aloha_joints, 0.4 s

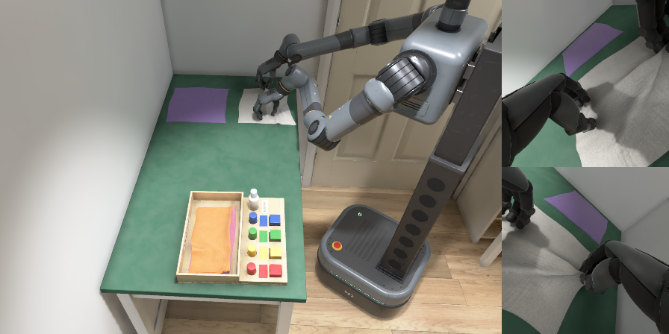R joints 55 26 -63 62 57 -42 10, 700 -42 37, -2 -1 -100, 80 60 -2, 0, tips 18 46 120, 25 60 124, 6 61 124, -13 56 121. L joints 30 18 -51 83 -2 -88 91, 595 99 22, 0 1 -100, -79 -61 0, 35, tips 17 -21 124, 26 -72 125, 6 -73 125, -15 -72 121. Torso joints 709. Base. Camera -152 1176 1051, 42 -55 -72, -79 -61 0
[0.526, 0.322, -0.893, 1.445, -0.042, -1.539, 1.594, 0.36, 0.017, -0.021, 0.124, 0.026, -0.072, 0.125, 0.006, -0.073, 0.125, -0.015, -0.072, 0.121, 0.953, 0.450, -1.102, 1.086, 0.986, -0.730, 0.177, 0.00, 0.018, 0.046, 0.120, 0.025, 0.060, 0.124, 0.006, 0.061, 0.124, -0.013, 0.056, 0.121, 0.709, 0.000, 0.000, 0.000]

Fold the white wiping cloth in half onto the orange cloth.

[0.521, 0.321, -0.896, 1.434, -0.046, -1.526, 1.599, 0.36, 0.017, -0.021, 0.124, 0.026, -0.072, 0.124, 0.006, -0.072, 0.125, -0.015, -0.073, 0.121, 0.953, 0.450, -1.102, 1.086, 0.987, -0.730, 0.177, 0.00, 0.021, 0.068, 0.108, 0.024, 0.044, 0.118, 0.006, 0.051, 0.120, -0.014, 0.057, 0.121, 0.709, 0.000, 0.000, 0.000]
